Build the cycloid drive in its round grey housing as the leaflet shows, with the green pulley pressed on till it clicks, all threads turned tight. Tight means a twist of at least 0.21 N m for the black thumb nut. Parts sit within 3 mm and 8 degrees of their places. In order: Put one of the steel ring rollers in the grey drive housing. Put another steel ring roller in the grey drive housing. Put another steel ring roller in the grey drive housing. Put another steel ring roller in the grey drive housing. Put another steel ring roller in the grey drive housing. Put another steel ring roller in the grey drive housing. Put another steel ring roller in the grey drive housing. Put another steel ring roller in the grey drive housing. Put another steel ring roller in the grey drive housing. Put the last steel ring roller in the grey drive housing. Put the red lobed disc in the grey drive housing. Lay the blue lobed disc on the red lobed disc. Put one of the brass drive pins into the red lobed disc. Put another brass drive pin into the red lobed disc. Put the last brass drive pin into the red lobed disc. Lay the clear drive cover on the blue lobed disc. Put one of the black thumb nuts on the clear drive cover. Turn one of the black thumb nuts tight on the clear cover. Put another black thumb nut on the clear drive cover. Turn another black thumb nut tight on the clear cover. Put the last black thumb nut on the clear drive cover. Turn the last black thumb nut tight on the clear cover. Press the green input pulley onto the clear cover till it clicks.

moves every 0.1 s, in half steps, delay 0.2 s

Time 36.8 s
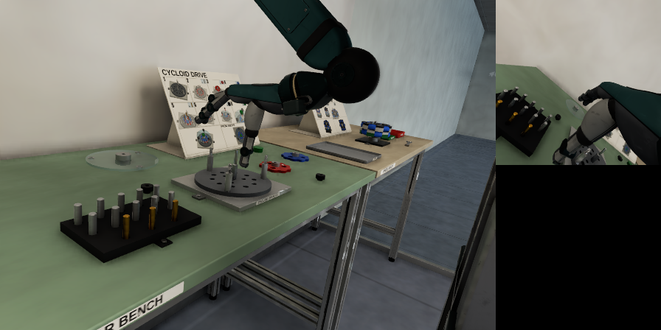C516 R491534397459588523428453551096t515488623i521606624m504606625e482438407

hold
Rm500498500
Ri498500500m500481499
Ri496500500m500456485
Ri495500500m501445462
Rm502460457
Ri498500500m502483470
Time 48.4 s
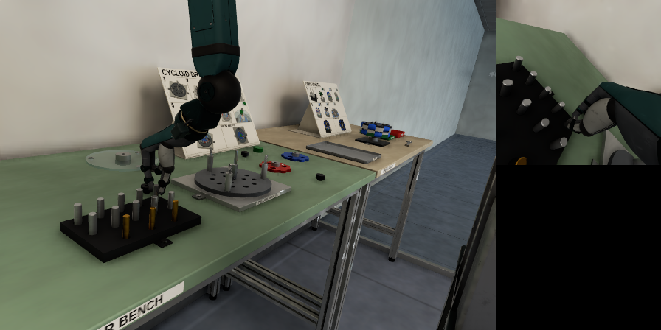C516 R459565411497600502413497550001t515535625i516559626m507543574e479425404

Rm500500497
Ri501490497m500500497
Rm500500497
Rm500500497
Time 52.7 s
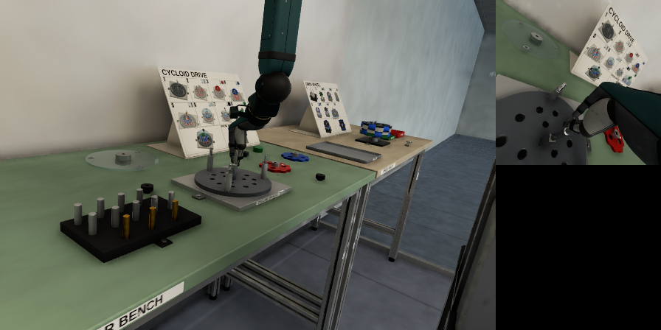C516 R497562469498600503457496590001t516536625i516558626m507545566e516423438

hold
R500498500t500504499i500496499m500500501
Rt500501500i500499500
R500496500t500499500i500501500m500500499
R500494500m500500499
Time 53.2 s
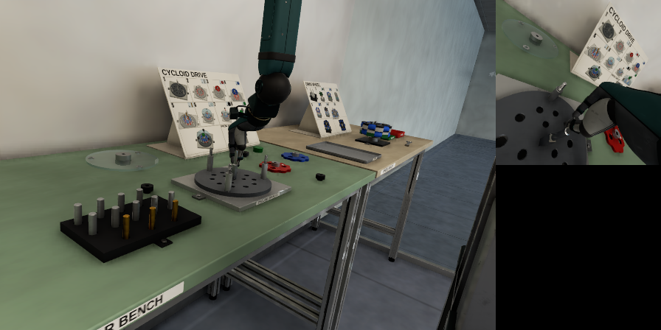C516 R497563469498600503457496590001t516536625i516559626m507545566e516423438

R500482500t500497500i500502500
R497468495500498500500t500495500i499505500
R478452481500492500500t500494500i499506500m500499503
R457444462500486500500t500496500i500504500m500498504
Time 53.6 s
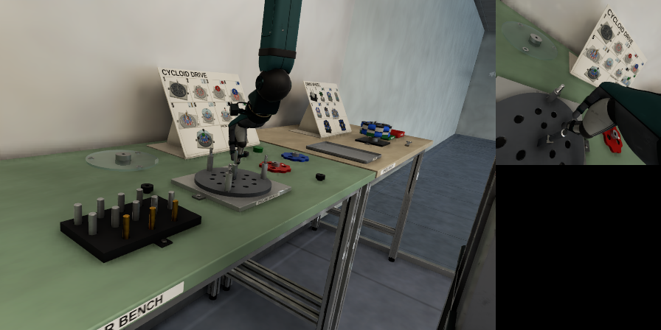C516 R497560469498600503457496590004t516533625i516560626m507545566e516421438

R439456443500482500500m499500503
R429472430500478500500m499500502
R430484420500476500500m500500502
R435492412500474500500m500500502
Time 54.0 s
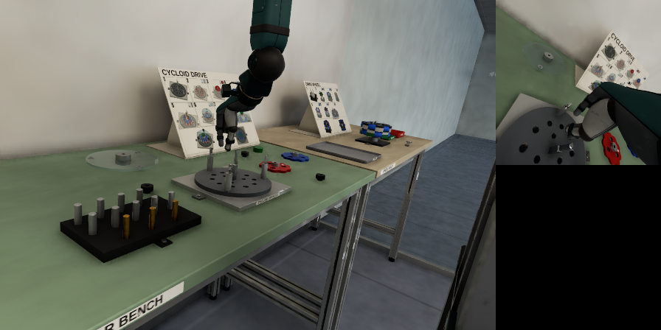C516 R487550460498600503447496585010t516529625i516565626m506543569e510411434

R442502407500474500500m500500502
R451510400498476500500m500500502
R464520398498476500500m500500502
R474528397500476500500m500500502
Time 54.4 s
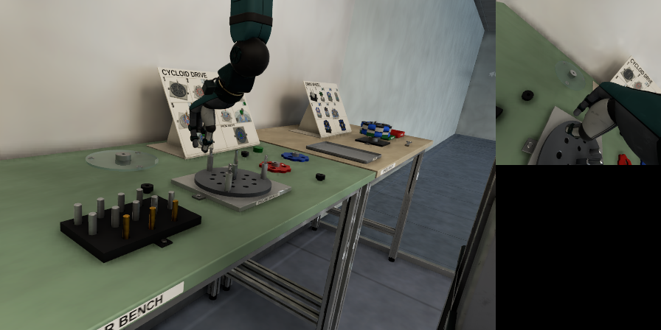C516 R474549441498600503432496573011t516529625i516565626m506543572e497409424

R480534394500476502500
R484534397500476502500
R487538403500476500500
R489540416500478500500
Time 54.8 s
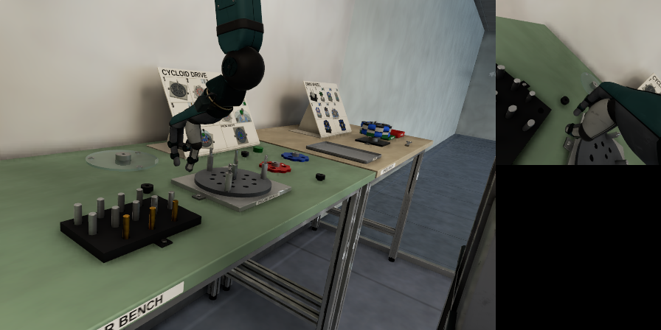C516 R470555419497600503420496560011t516529625i516565626m506543574e486415414

R493538447
R497532479498496500500
R499520496
hold
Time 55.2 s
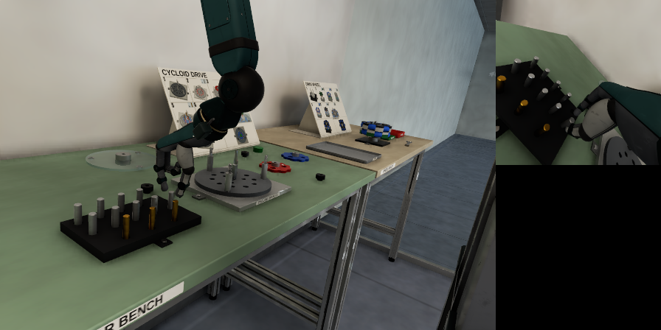C516 R469563405497600502413496549011t516529625i516565626m506543574e479425404

hold
R498500498
hold
hold
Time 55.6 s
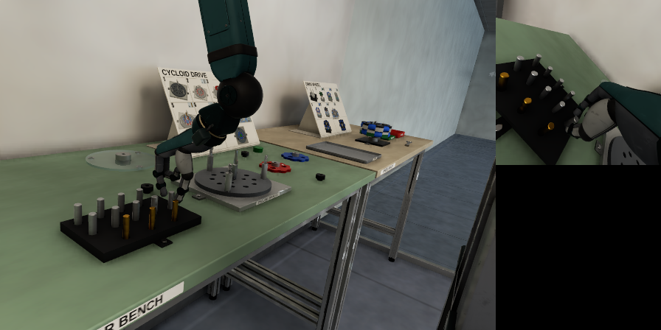C516 R468565405497600502413497549011t516529625i516565626m506543574e478427403

hold
Rt500506500i500493500
hold
Rt499506500i500492500
Rt500505500i501492500
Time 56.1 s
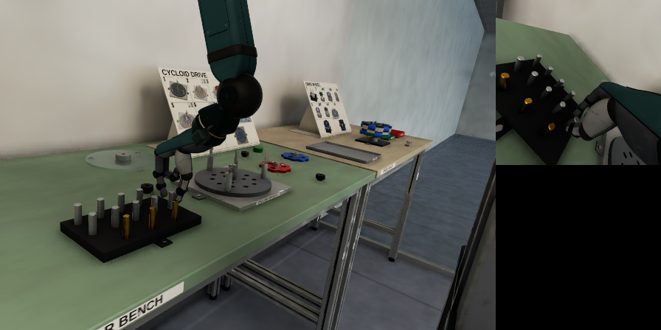C516 R468565404497600502413497549009t516530625i516564626m506543574e478427403

Ri501495500
Rt500504498i501494497
Rt500507497i501492496m500500497
Rt500504498i501497498
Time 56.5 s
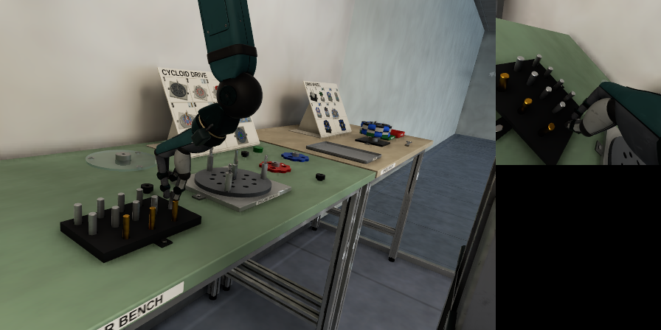C516 R468565404497600502413497549000t515536625i516556627m506543574e478427403

R502490500t500505499i501496499m500500497
R502474502t500505499i501496499m500500497
R521466511500506500500t499505499i500495499m500500497
R555468526500516500500t500505498i501495498m500500497
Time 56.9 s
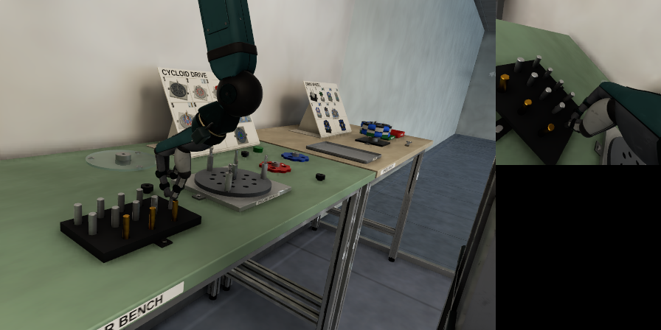C516 R468564404497600502413497549000t516538624i517553625m506543571e478427403

R581478540500524500500i501495498m500500497
R594490549500530500500t500502501i500499501m500500506
R600498554500534500500t499501501
R597500558502536500500t500502501
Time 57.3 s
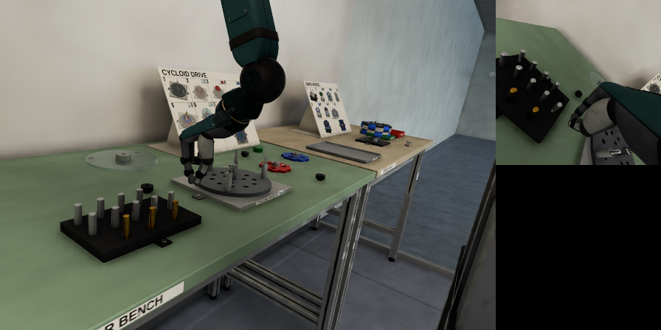C516 R481557411497600502420497560000t516540623i517551625m506543567e483422411

R592498565502538500500t500503499i500496499
R580498566500536500500t501508498i501493498m500500499
R547500541t500506498i500496498m500500497
R516500514500506498500i501496499
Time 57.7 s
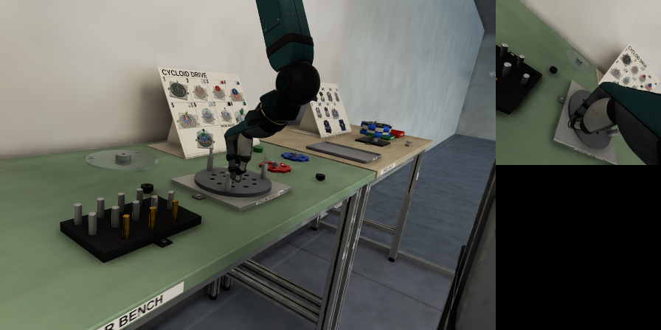C516 R500557423497600503440496580000t515539625i517551625m506543574e498425427

R504500503m500500497
Rm500500497
R500500498t501504499
R492500487500496500500t500500499i500500499m500501500
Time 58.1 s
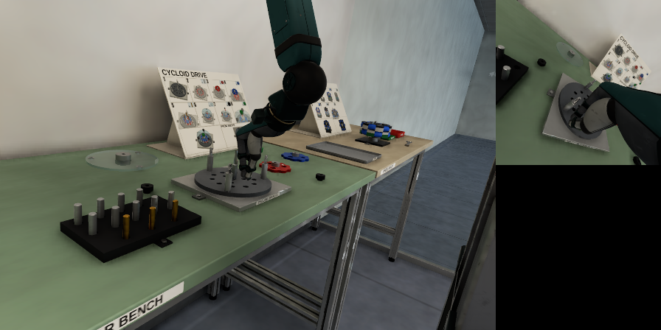C516 R504557426498600503444497583000t515540624i517551626m506543570e505424432

R482502471500490500500t500494500i499508501m500500503
R467502447500480500500t500489500i498513500m500500505
R453504429500470500500t500489500i498513500
R442504421500464500500t500493500
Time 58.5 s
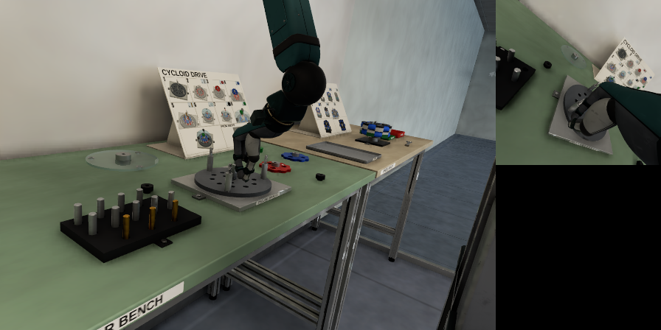C516 R502557424498600502441497581000t515539624i517553626m506544570e502425430

R434506422500464500500i499503500m500500501
R422506437500466500500i500501500
R409506455500468500500
R403510485500478500500
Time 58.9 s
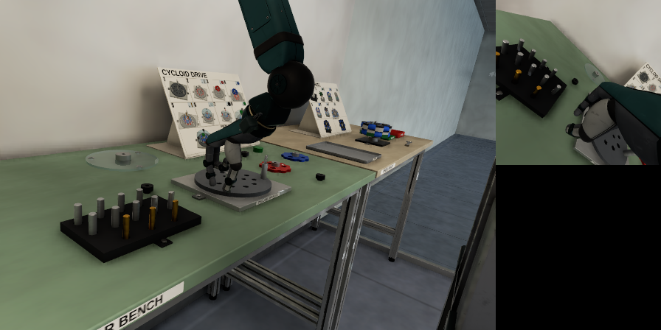C516 R489559406498600502421497561011t515528624i515565626m506544574e487427416

R406514507500488502500
R438520512500494502500
R477528505t500501500
R498520500
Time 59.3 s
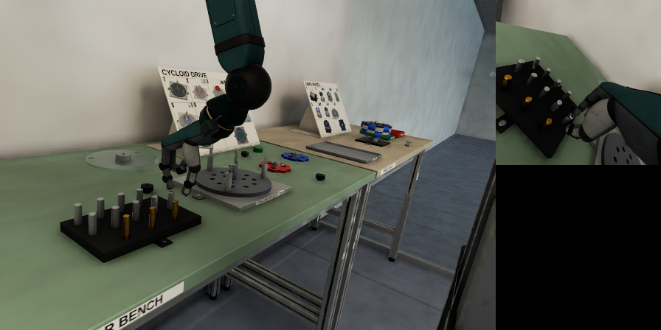C516 R469561404497600502413496549011t515528624i515565625m506544574e479424404

R500508498
hold
hold
hold
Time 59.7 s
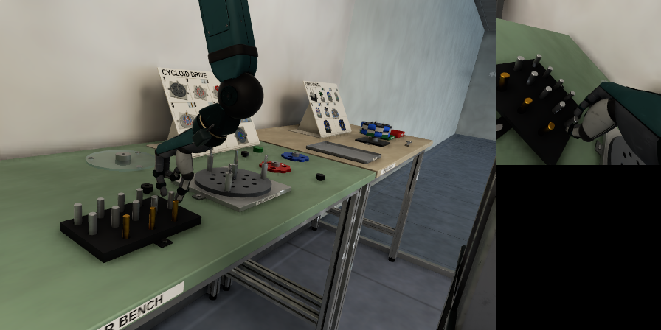C516 R468565404497600502413496549010t515529624i515565625m506544574e478428403

Rt500505500i500495500
hold
Rt500505500i500495500
Rt500504500i501495500
Rt500504500i501495500
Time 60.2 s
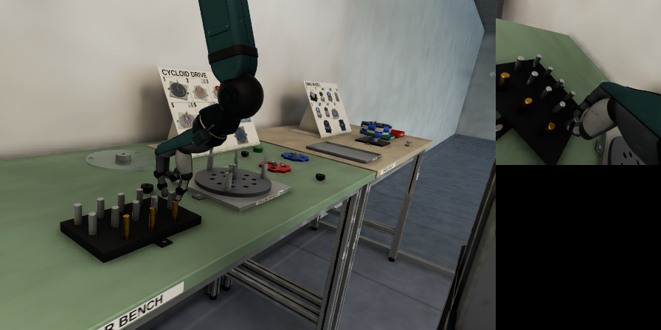C516 R468565404497600502413496549004t515533624i515561626m506544574e478428403

Rt500502500i500497500
Rt500504498i500496498
Rt501507497i501492497m500500497
Rt501511496i502489496
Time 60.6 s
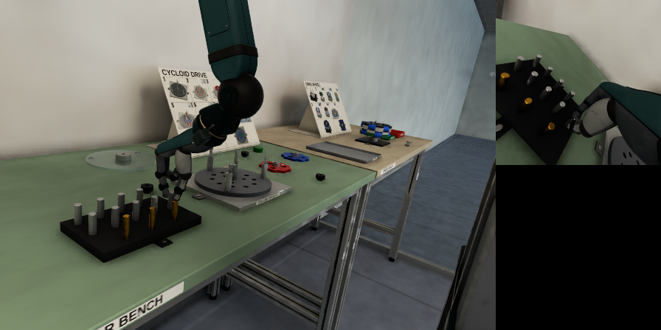C516 R468565404497600502413496549001t515535625i516559626m506544574e478428403

Rt501510497m500500497
Rm500500497
Rm500500497
Ri501491497m500500497
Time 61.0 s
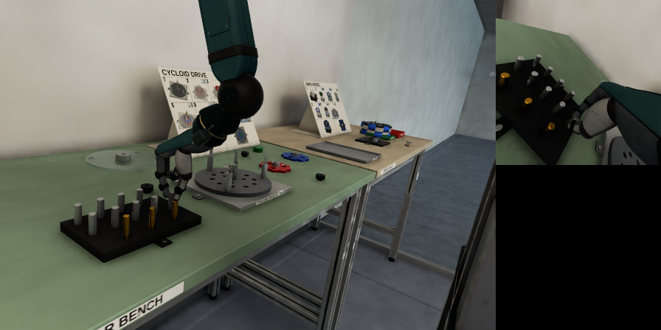C516 R468565404497600502413496549000t515536624i516557625m507544571e478428403

hold
Rm500500497
R500492500
R500476500
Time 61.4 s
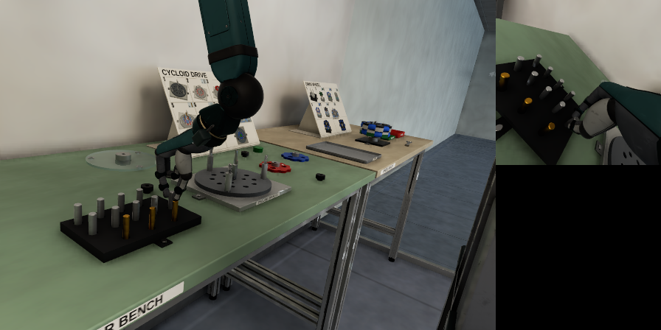C516 R468565404497600502413496549000t515536624i516557625m507544568e478428403

R517466508500504500500m500500497
R551468523500514500500
R580478537498524500500
R594488549498530500500t502510497m500501499
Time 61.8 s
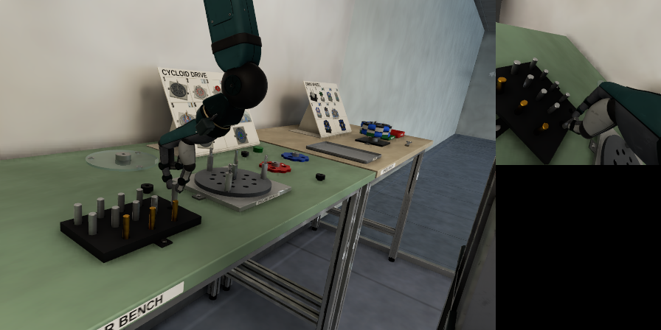C516 R471560406497600502414496551000t515536624i516557625m507544564e479424404

R597496556500534500500
R597498558500536500500
R594498563500538498500
R589500571500538498500
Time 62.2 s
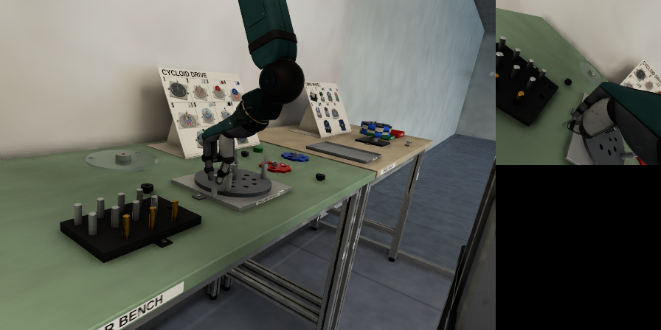C516 R490557416497600502429496570000t515536624i516557625m507545563e489423418

R578500581502536498500
R564498596502532498500
R540496604500526498500
R511496611500518500500
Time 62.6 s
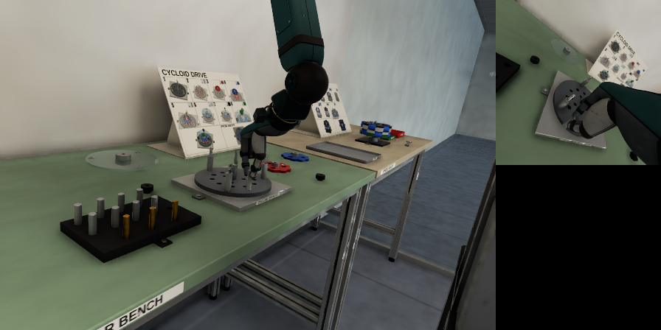C516 R507557432498600503450497587000t515536624i516557625m507545563e507423434

R489496611500510500500
R477496608
R478502590500502500500
R488512557500502500500
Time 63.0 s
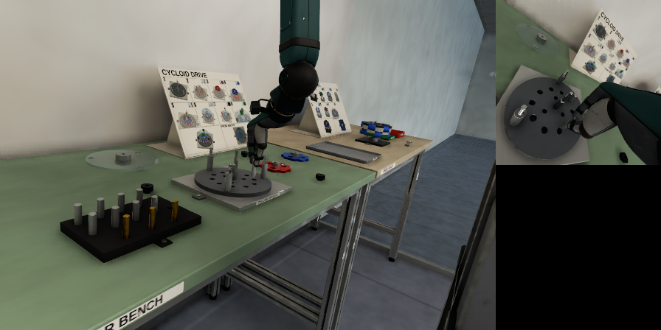C516 R508556455499600503460497592000t515536624i516557625m507545563e518418439

R496514528
R499508510502500500500
hold
hold
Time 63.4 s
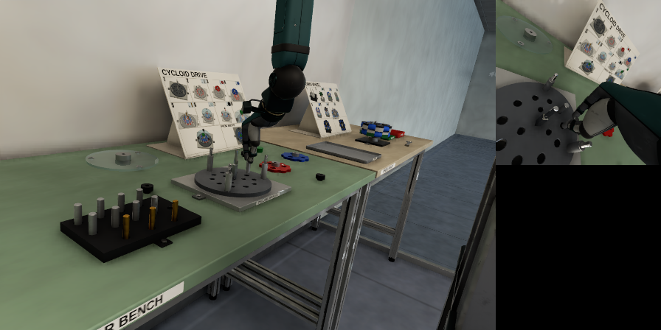C516 R505558466499600502462497592000t515536624i516557625m507545563e520418440

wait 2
R498504500
R496510501
R498512502
R500512500
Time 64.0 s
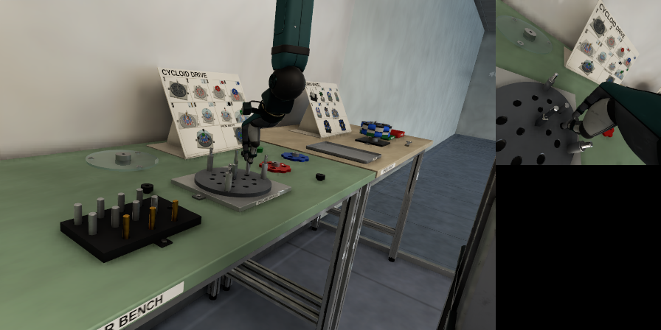C516 R505559466499600503461497592000t515536624i516557625m507545563e520419440

R500512498
R500510500
R500506500
hold
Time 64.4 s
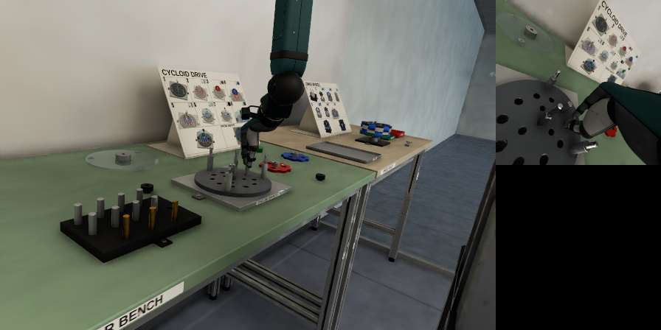C516 R505562466499600503461497592000t515536624i516557625m507545563e520422440

hold
hold
R498498500t501505499i501495499
Rt500501500i500499500
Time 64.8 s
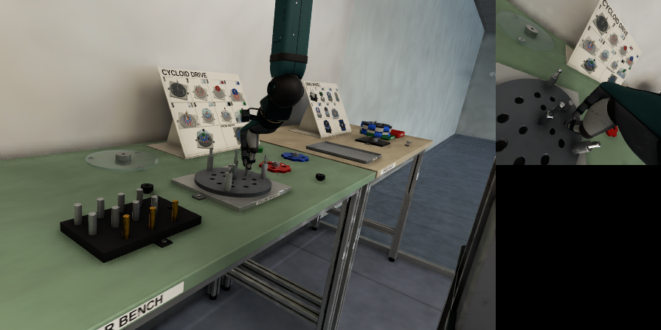C516 R505563466499600503461497592000t515536624i516557625m507545563e520423440

R500496500t500498500i500502500
R500494500t500500499i500500499
R500482500t500498500i500502500
R498466498t500496500i499504500
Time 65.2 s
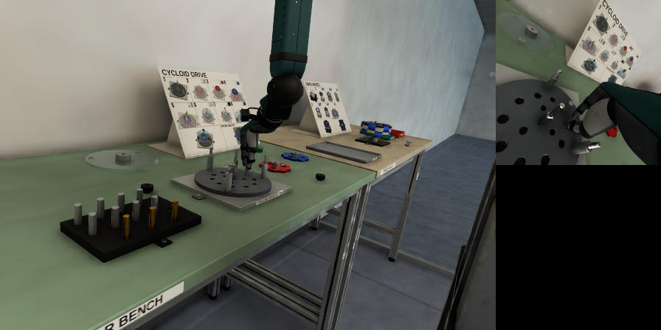C516 R504562466499600503461497592002t515534624i516559626m507545563e520423440

R488442486500496500500t500495500i499506500m500498503
R474426470500490500500t500496500m500499504
R457436448500484500500m500499508
R441458429500478500500
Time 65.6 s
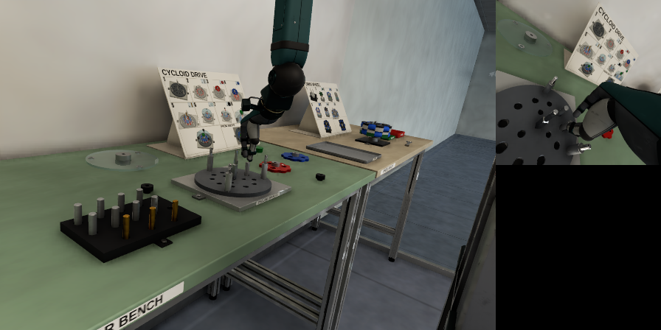C516 R503555465498600503460496592007t515531624i515562625m507544564e519415439

R432476420498474500500m499500503
R429484417498474500500m499500502
R427494415500472500500m500500502
R427500413500470500500
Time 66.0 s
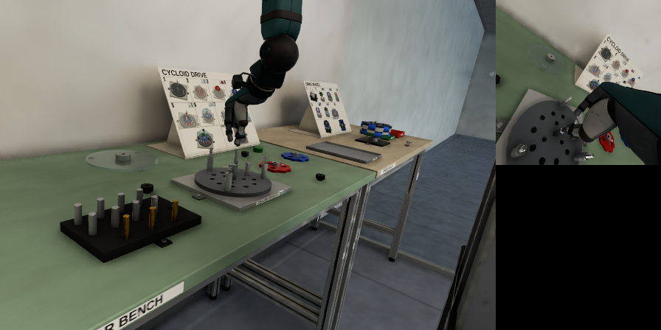C516 R494545453498600503449496586010t515529624i515565625m507543571e509405432

R427508413500472500500m500500502
R427518413498472502500
R429530415498472502500
R433538418500472500500
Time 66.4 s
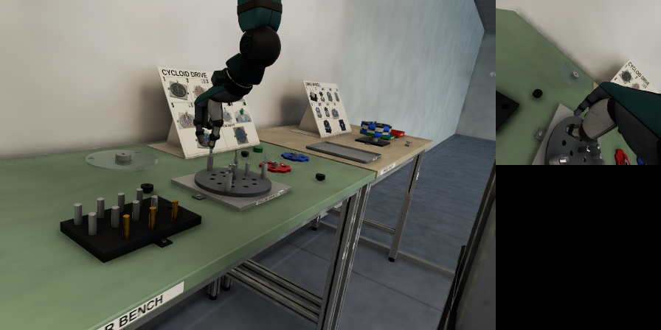C516 R480544436498600503432497573010t515529624i515565625m507543573e495405421

R434542420500472500500m500501501
R434546422500474502500
R439548427500476502500
R448548434500480500500
